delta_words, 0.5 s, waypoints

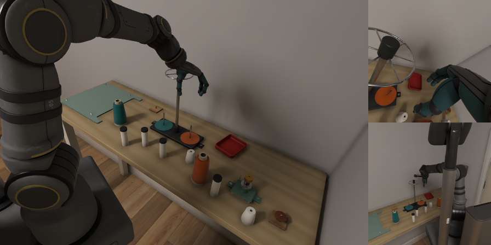R 40 314 609, 2 100 2, 98 -2 21, 55, tips 13 5 104, 18 72 106, 3 73 105. Camera 569, 4 58 81, 100 -6 0

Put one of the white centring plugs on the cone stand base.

R right 23 down 178 near 59 tipnear 1 cw 17 tipleft 1 open 1t500500500i500501500m500501500
